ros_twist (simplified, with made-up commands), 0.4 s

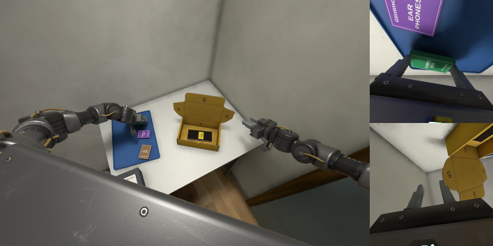R 645 -150 177, 65 58 -50, -66 75 0, 40. L 552 468 41, 44 16 -88, -33 94 1, 99. Base. Head 18 56. Camera 119 22 825, 53 17 -83, 30 -95 0

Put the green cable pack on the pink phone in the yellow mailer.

right_twist: {linear: {x: 0.000, y: 0.000, z: 0.000}, angular: {x: 0.00, y: 0.00, z: 0.00}}
right_gripper: {position: 0.040}
left_twist: {linear: {x: -0.001, y: -0.173, z: 0.083}, angular: {x: 0.00, y: 0.00, z: -0.10}}
left_gripper: {position: 0.097}
cmd_vel: {linear: {x: 0.000, y: 0.000}, angular: {z: 0.000}}
head: {pan: 0.00, tilt: 0.00}
